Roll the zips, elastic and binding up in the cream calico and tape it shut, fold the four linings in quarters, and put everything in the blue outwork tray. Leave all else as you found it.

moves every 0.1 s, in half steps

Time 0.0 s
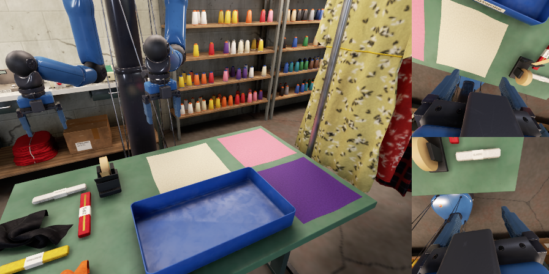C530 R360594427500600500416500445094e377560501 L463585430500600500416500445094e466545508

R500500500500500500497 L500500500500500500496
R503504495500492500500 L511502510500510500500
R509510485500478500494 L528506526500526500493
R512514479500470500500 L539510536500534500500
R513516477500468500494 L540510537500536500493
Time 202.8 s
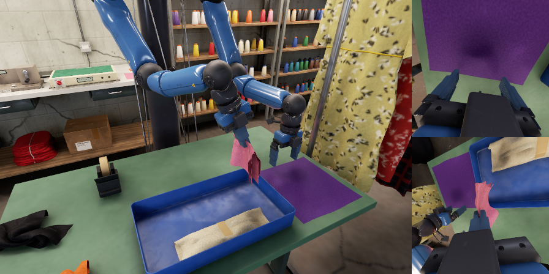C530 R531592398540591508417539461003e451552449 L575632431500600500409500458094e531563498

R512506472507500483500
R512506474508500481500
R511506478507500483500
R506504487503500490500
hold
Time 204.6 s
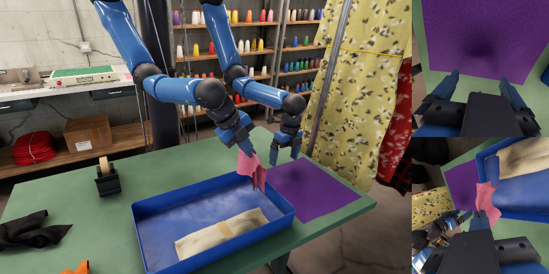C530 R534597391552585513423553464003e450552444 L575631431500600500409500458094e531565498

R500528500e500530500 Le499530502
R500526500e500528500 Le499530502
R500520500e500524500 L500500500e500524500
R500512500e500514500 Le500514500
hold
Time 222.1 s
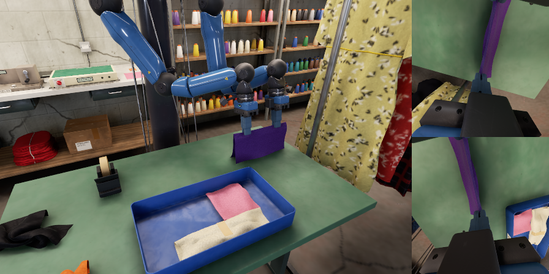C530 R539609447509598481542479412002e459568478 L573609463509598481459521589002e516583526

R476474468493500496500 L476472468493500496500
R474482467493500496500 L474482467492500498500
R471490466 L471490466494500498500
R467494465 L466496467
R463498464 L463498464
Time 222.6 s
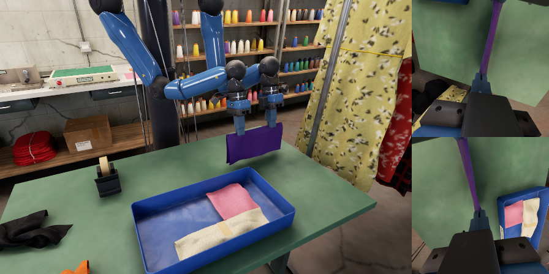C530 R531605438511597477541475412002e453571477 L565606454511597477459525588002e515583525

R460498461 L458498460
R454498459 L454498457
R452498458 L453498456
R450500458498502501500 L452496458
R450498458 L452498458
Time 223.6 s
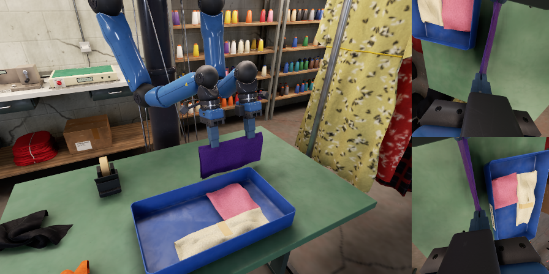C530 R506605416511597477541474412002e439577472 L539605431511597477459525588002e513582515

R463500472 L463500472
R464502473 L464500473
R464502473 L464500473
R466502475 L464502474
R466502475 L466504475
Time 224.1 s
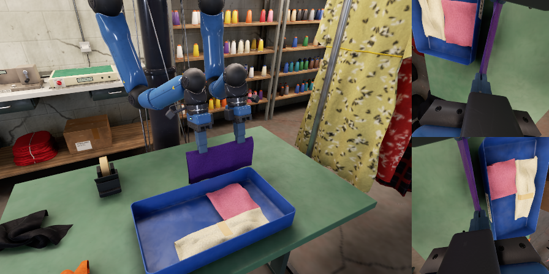C530 R496606408511597477541475412002e434578470 L529606424511597477459525588002e511580510

R468502476 L468502476
R469504478 L469502478
R470504481 L470504481
R472504481 L472504483
R483502488 L484502491
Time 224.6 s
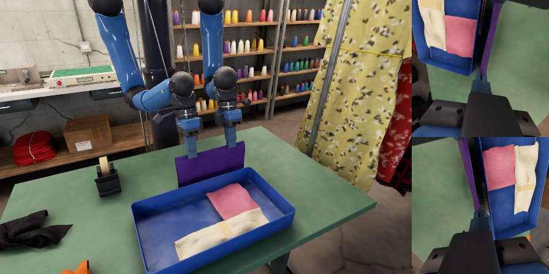C530 R488607402511597477540474412002e430579470 L521607418511597477459525588002e509579506

R494500498 L495500496
hold
hold
hold
hold
hold
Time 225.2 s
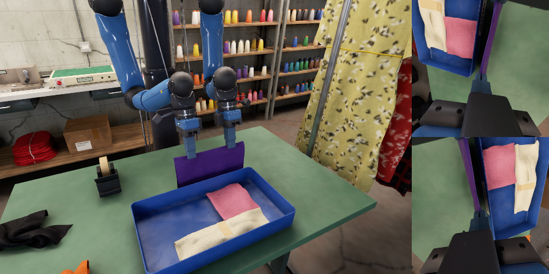C530 R488607403510597477541474412002e430579470 L521607418511597477459525588002e509579506

hold
hold
R496508507 L497508510498500499500
R493516517498500499500 L493516517
R491518522 L489518522498500499500
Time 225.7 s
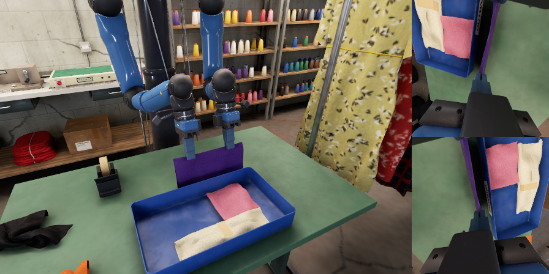C530 R487609405511596476540474412002e428580471 L520609420511597476459526588002e508580508

R489520524497500497500 L489518524496500499500
R486522525495500496500 L488522526494500498500
R485524529492500498500 L487524529493500496500
R486524531492500498500 L486524531493500496500
R486524531491500495500 L486524533491500495500
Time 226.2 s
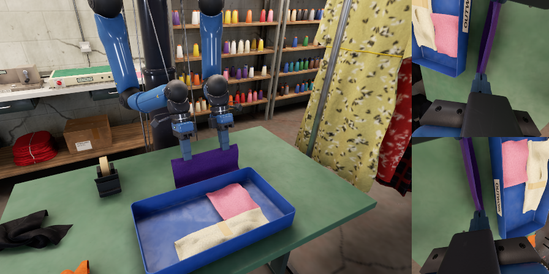C530 R483616412513595470540468414002e420583480 L517615428514595471460532586002e506583520

R484526533489500495500 L484526533489500495500
R484528533489500495500 L484528531489500495500
R484530533487498494500 L484530531489500495500
R486530531487500494500 L486530533487500496500
R487528529487500494500 L486528531487500496500
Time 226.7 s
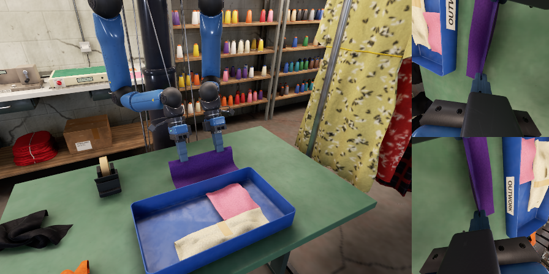C530 R479624421518590460538456419002e407585492 L513624437518590460462544582002e506585537

R487526529487500494500 L487528529487500494500
R486526527489500495500 L487526528487500494500
R488526526489500495500 L488524526489500495500
R488524526491500495500 L488522526491500495500
R488524526491500495500 L488524526491500495500
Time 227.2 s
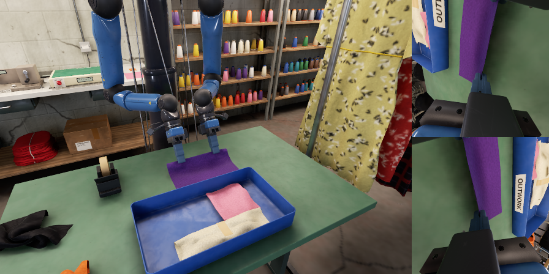C530 R476631429523584451535446424002e396584500 L509630444523584451464554576002e508584551

R489520524489500495500 L489522524489500495500
R489518522489500495500 L490518520489500495500
R490516518489500495500 L492516519489500497500
R493514515491500495500 L493514515490500497500
R495510511492500498500 L495510511493500496500
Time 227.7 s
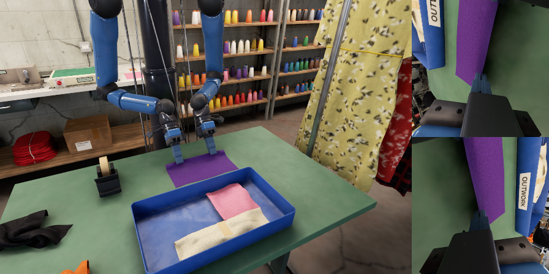C530 R473635434526578443533437429002e387582502 L507635449526578443467563571002e511582559

R496506507494500498500 L495506509495500496500
R498504506
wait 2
L500500500
R501498498500500500510 L500500500500500500510
R501496498502500501506 L501498498500500500506
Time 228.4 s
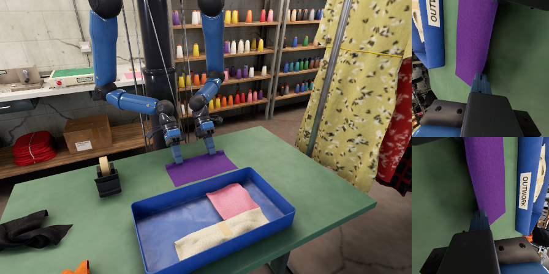C530 R473636435527577442532436430002e385581502 L506636450527577442467564570002e513581561

R501496498502500501510 L501496498502500501510
R501496498 L501494498
R501494498502500501512 L501494498502500501512
R501494498 L502496499502500501500
R500496500502500501518 L502496501501500502513
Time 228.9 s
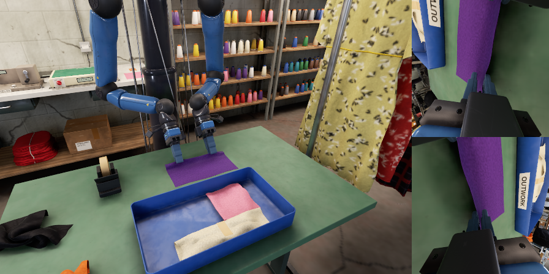C530 R473635434527578443533437429017e386581503 L507635450527578443467563571018e512582560

R500496500501500502500 L500494500501500502500
R500496500503500503500 L500494500504500501500
R498496506506500502500 L497496503508500502500
R497496511510500503500 L495498511509500505500
R493498515511500505500 L491498516509500505500
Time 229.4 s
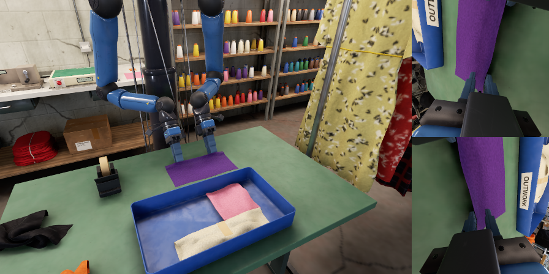C530 R473634435525581447534442426024e387582502 L506634451524581447465558574024e511582559

R490498518511500505503 L490498518511500505503
R490498520511500505500 L492498519513500506503
R492496519511500505500 L492496519511500505500
R494492513513500506500 L493492515513500506500
R495490511517500507500 L494490513517500507500
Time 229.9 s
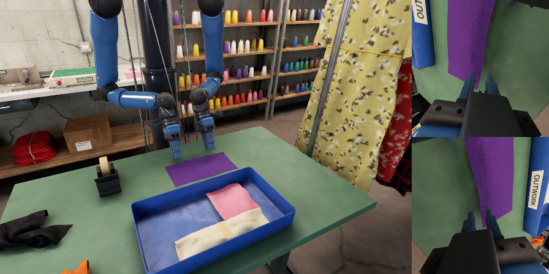C530 R470633440520588456537452421027e387582502 L504633456520588457463548580027e511582559

R495484511517500507500 L495484509517500507500
R495480511517500507503 L497480510517500507503
R497476510516500509500 L495476509517500507500
R498474508516500509500 L495474509517500507500
R498484506 L498484506
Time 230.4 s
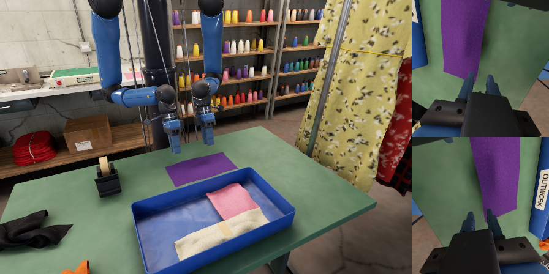C530 R469627443513595471540468414030e393583501 L502627458513595471460532586030e509583553

R499494502504500501500
hold
hold
R483490487501514496500 L501498496503486505505
R469480472502528492500 L502496492503472509510
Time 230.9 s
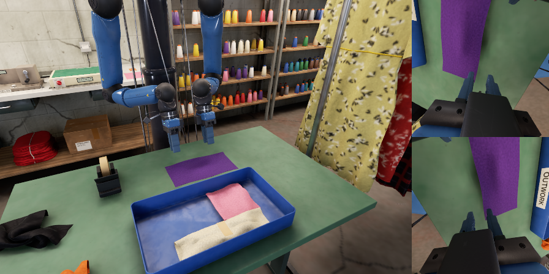C530 R468625442513595472536469412030e394583501 L503626458513596473456530585030e508584552

R466476469505532491500 L501494490503468511500
R467476469505532491500 L501496490503468511515
R468476467503532490500 L501498490503468511500
R470476468503532490500 L499498489503468511504
R472478469503530490500 L498500491503468509500
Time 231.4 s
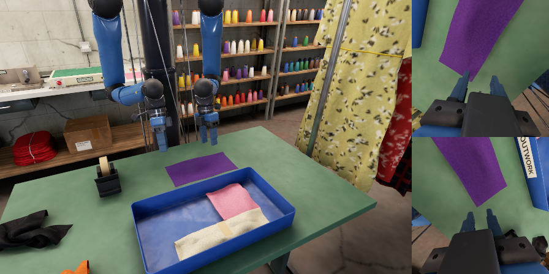C530 R458619433513595472505471404030e396583504 L503625456510597480429521567049e507584545

R474478467503530490500 L497500489504468507504
R474478467503530490500 L495502488505468506500
R475478465503530490500 L491502487503470505503
R477478466503530490500 L489502486502470507500
R479478466503530490500 L489504486504468507504
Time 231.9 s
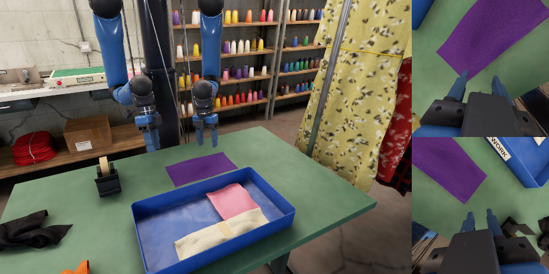C530 R452613424514595471475475406030e400584503 L501626452508599485411514544056e506585538

R479478465503532490500 L488504486504468507500
R479478465503532490500 L486504485504468507504
R479480465503530490500 L486506485505468506500
R481480467501530490500 L486506485505468506504
R483482468503530490500 L486506485502468507500
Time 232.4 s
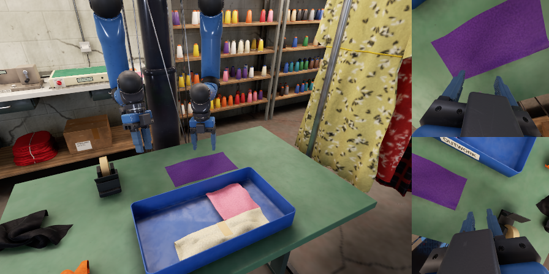C530 R446607414515594469446482418030e405584498 L497628448506599492401507514068e505585531

R485482468503530490500 L485506487502468507504
R486484471503530490500 L485506489504470507500
R487486473503530490500 L485508489504470507500
R487488473501526490500 L487510488503470505500
R489488474500520492500 L487512488503472503505
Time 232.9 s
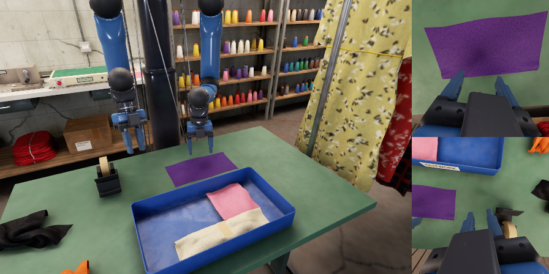C530 R442603406515593468424490436030e408585492 L493630445502600496401501484072e504584525

R490490476502518494500 L484514491504474501500
R490490476502520494500 L484516491503474503503
R492490477502520492500 L488518492503474503500
R492492479502518492500 L493518496503474503500
R494492479502518492500 L497514497502484501500
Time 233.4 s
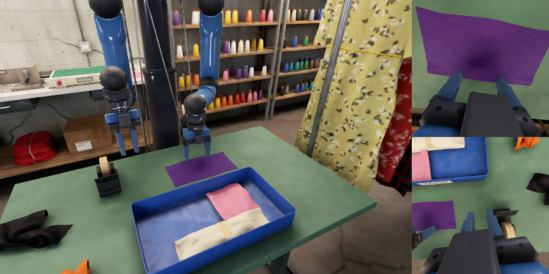C530 R439600399516593467413497450030e410585486 L490635442500600500408500460080e503583521

R495494482502518494500 L499510498
R497496489 L500510500
L500510500
L500510500
L500508500
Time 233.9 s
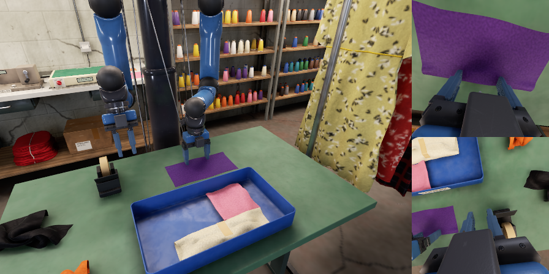C530 R439600397515593466409500457030e410584483 L490638442500600500409500458080e503583521

hold
L500502500
R500500500501502498500
hold
R500500500500500500500
L500502500500500500495
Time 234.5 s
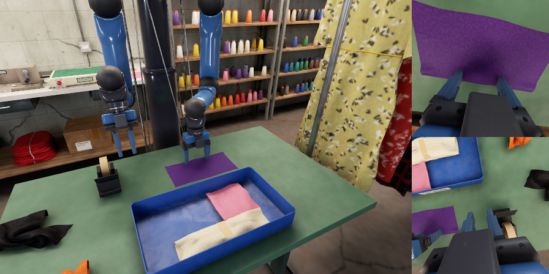C530 R439600397516593466409500458030e410584484 L490638442500600500409500458080e503583521

hold
hold
hold
hold
L500502500502500501495
hold
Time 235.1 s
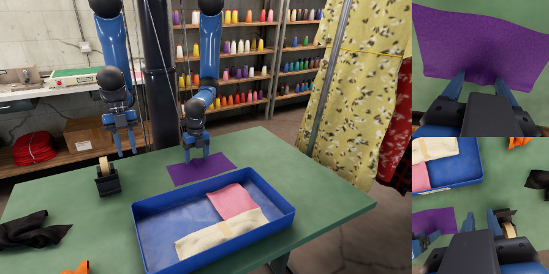C530 R439600397516593466409500458030e410584484 L490638442500600501409500458071e503583520

L501502502500500500495
hold
L500502500500500500495
hold
L500502500500500500495
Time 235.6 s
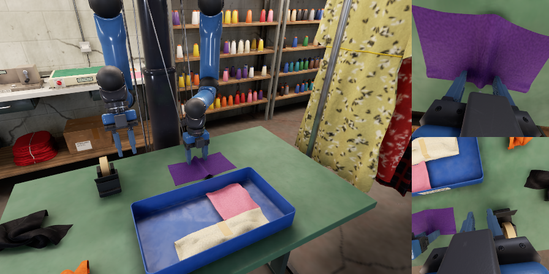C530 R439600397516593466409500458030e410584484 L490638442500600500409500458056e503583521

hold
L499502502500500500496
hold
hold
L500502500500500500495
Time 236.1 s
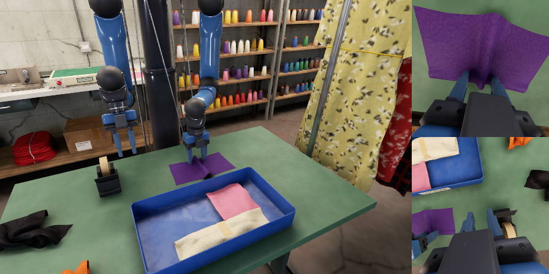C530 R439600397516593466409500458030e410584484 L490638442500600500409500458047e503583521

hold
L500502500502500501495
hold
L500502500500500500495
hold
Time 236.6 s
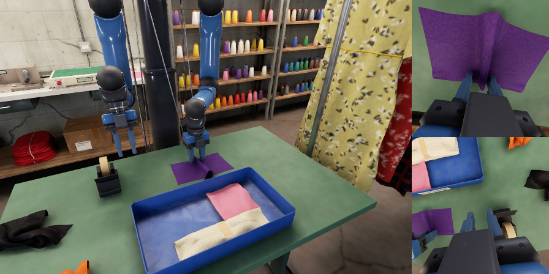C530 R439600397516593466409500458030e410584484 L490638442500600500409500458037e503583520

L499502502500500500495
hold
L499502502500500500495
hold
L502502501500500500497
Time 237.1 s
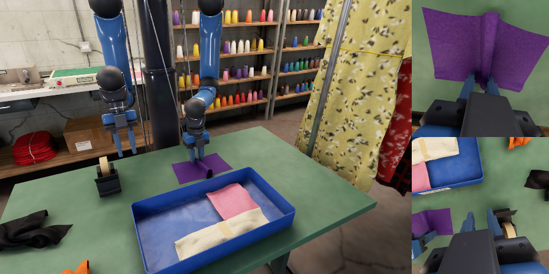C530 R439600397516593466409500458030e410584484 L490638442500600500409500458024e503583521

hold
hold
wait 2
L501496496
L503492490500500500503
L507494485
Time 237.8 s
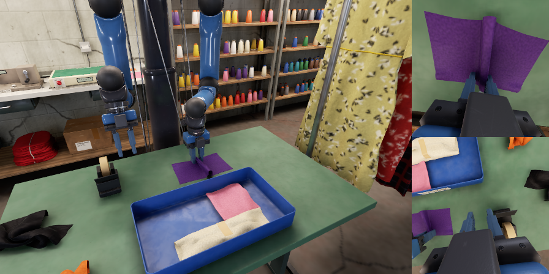C530 R439600397516593466409500458030e410584484 L490637441500600500409500458024e503583520

L508498480
L510500474
L513500471
L514500473
L511498476
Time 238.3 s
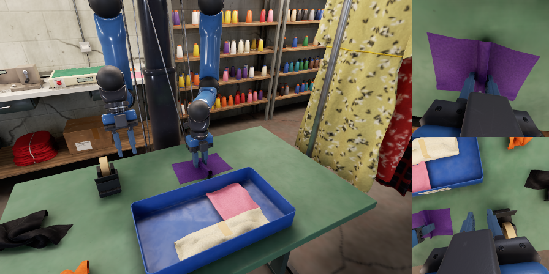C530 R439600397516593466409500458030e410584484 L494637433500600500409500458027e503582513

L508500481
L506502487
hold
L500500500
L500498500500500500495
hold
L500500500
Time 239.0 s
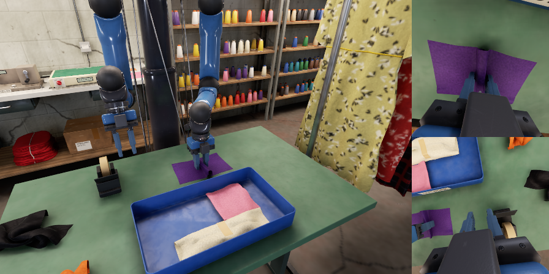C530 R439600397516593466409500458030e410584484 L495638431500600500409500458027e503581511

hold
hold
L500500500500500500495
hold
L500498500500500500495
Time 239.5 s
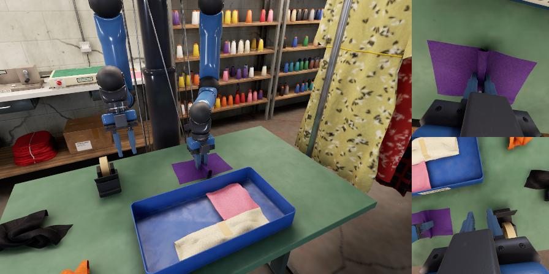C530 R439600397516593466409500458030e410584484 L495638431500600500409500458012e503581511

hold
L500500500500500500496
hold
hold
hold
L499500502500500500497
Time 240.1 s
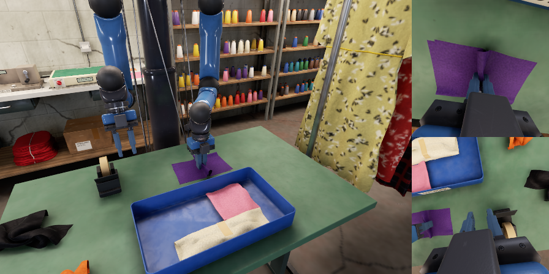C530 R439600397516593466409500458030e410584484 L495638431500600500409500458010e503581510

hold
hold
L500498500
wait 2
L500496500
L500492500
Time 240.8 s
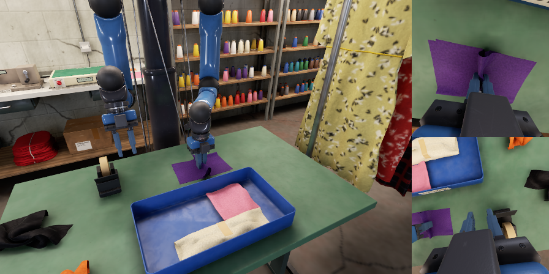C530 R439600397516593466409500458030e410584484 L494637431500600500409500458010e503581511

L500486500498500499500
L500484500
L500484500
L500480500498500499500
L501476498496500499500
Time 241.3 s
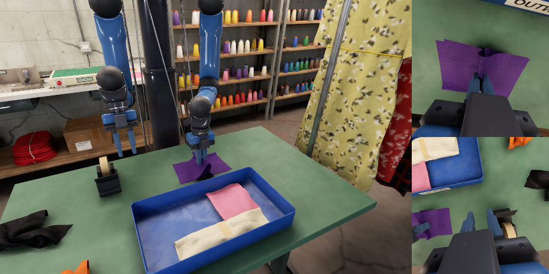C530 R439600397516593466409500458030e410584484 L494632431500600498409499458010e503581511

L501472498496500499500
L501468498496500501500
L501462498496500501500
L501460496496500501500
L502458494496500499500
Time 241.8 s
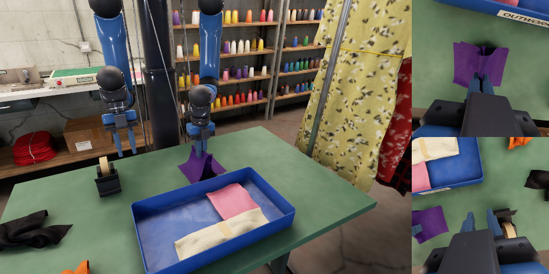C530 R439600397516593466409500458030e410584484 L495622430500600494409497458010e503581512

L502460494494500498500
L502462494494500500500
L504464495495500503500
L505466491493500504500
L504468487493500504500
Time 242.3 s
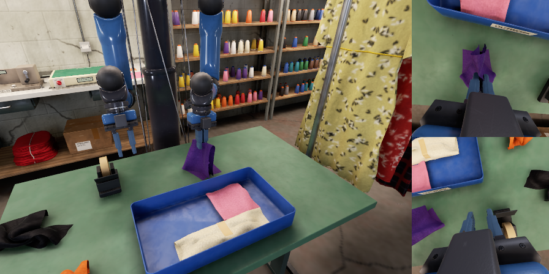C530 R439600397516593466409500458030e410584484 L496612428498599487409493458010e503581511

L505468483493500504500
L508468480493500504500
L509470478493498504500
L509470476491498503500
L509472478493500502500
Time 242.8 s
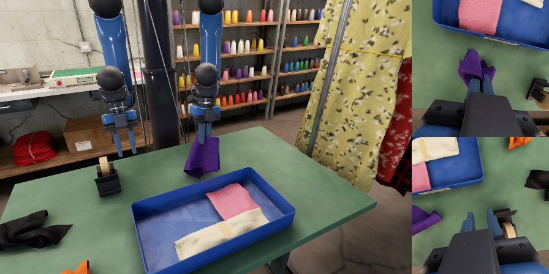C530 R439600397516593466409500458030e410584484 L498604422495598480410487458010e504580507

L507482485496500501500
hold
hold
hold
hold
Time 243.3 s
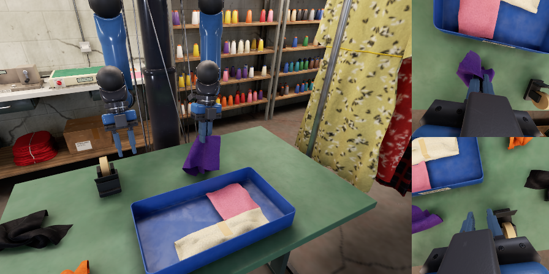C530 R439600397516593466409500458030e410584484 L498602421495598479410486458010e504579506

hold
hold
hold
hold
hold
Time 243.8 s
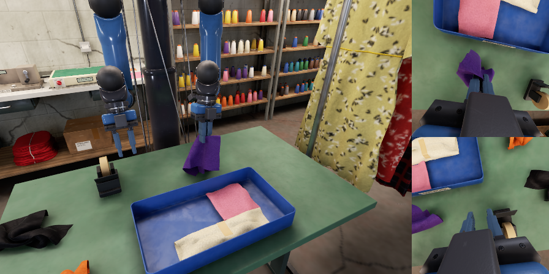C530 R439600397516593466409500458030e410584484 L498603421495598479410486458010e504579506

hold
hold
hold
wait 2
L503508503496502513500
L507516506494502527500
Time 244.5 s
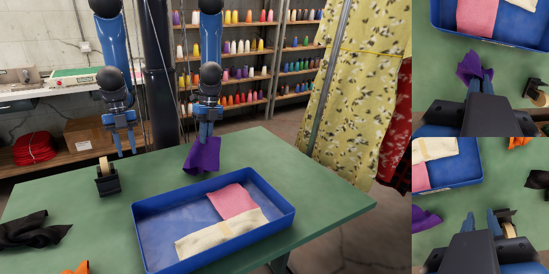C530 R439600397516593466409500458030e410584484 L499604421488597477411479459010e505580507

L510518507492502533500
L512520508493502531500
L514524510494502525500
L515526513497502522500
L517528512498502520500
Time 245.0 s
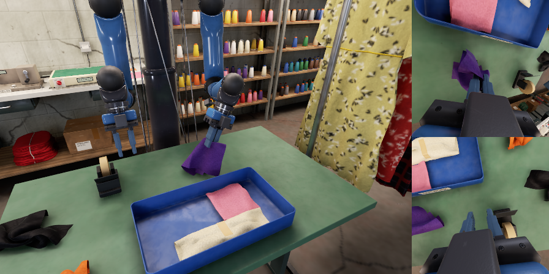C530 R439600397516593466409500458030e410584484 L503610424463589473419455462010e510582514

L521530513499502518500
L523530513498502514500
L525530514499504510500
L525528514499504510500
L526528512499502510500
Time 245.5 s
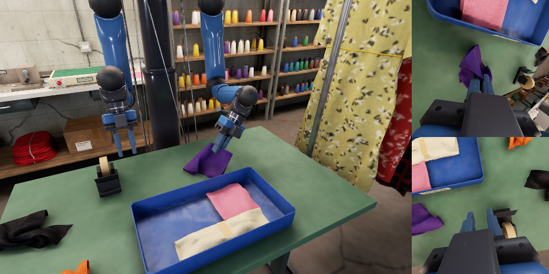C530 R439600397516593466409500458030e410584484 L509619427452583473424445465010e512582518

L526526512500502508500
L524524511500502506500
L522524511500502506500
L522522511500502506500
L520520508
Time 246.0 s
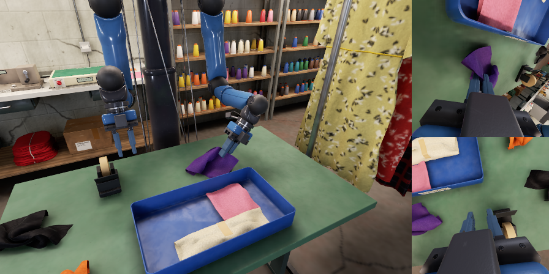C530 R439600397516593466409500458030e410584484 L516625430445580474428440466010e514582518

L519520508501500504500
L518520510498500506500
L518518510
L518516510499500502500
L518516510499500502500
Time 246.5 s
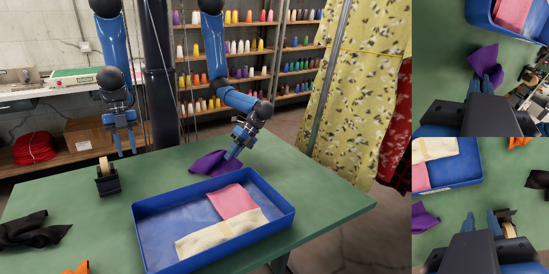C530 R439600397516593466409500458030e410584484 L521631433443577474430437467010e516582518

L517516507499500502500
L515512507499500502500
L509506505
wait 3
L500500500500500500495
L500500500500500500510
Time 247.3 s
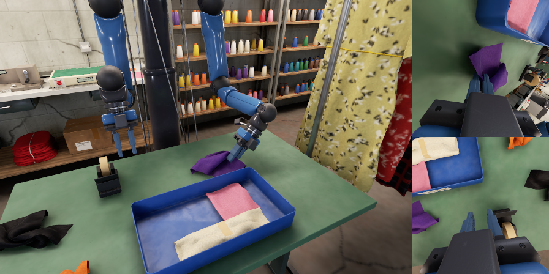C530 R439600397516593466409500458030e410584484 L523633434442577473431436467010e517582518

L500500500500500500509
L502498501501500498518
hold
L504496501501500498500
L511488505502500492500
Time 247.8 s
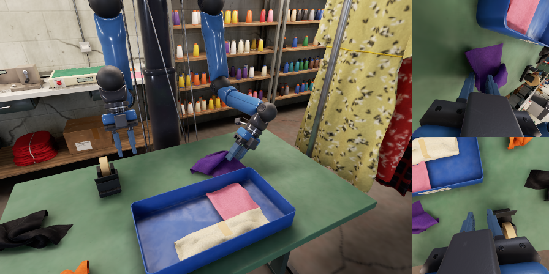C530 R439600397516593466409500458030e410584484 L524632434443578474429437467028e517582518

L520478510506500487500
L522470511507500485500
L520464508507500485500
L511468499510498482500
L500472487511494478500
